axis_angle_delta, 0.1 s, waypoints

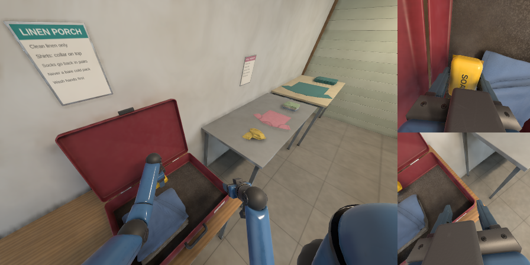R 442 -256 246, 67 0 -74, 0 -100 0, 60. L 634 129 111, 9 5 -99, -87 -48 -10, 64. Base. Head -12 38. Camera 115 -18 875, 77 -16 -62, -21 -98 0

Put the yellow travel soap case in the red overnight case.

right position: 0.0 0.1 -0.1; rotation: -0.35 -0.05 0.94 0.7
left position: 0.6 0.0 -5.2; rotation: 0.71 -0.59 0.38 0.2; gripper: 6.2
base: 0.0 0.0 0.0
head: 0.1 0.0
